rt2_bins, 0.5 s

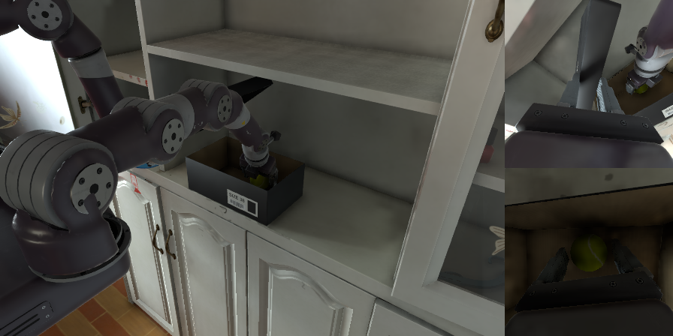R 690 -26 43, 44 23 -87, 18 -97 -16, 82. L 546 74 281, 99 -9 -11, -14 -61 -78, 35. Camera -90 -604 644, 68 53 -50, 62 -79 0

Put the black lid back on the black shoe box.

0 124 125 192 135 111 128 34 128 128 128 128 128 128 187
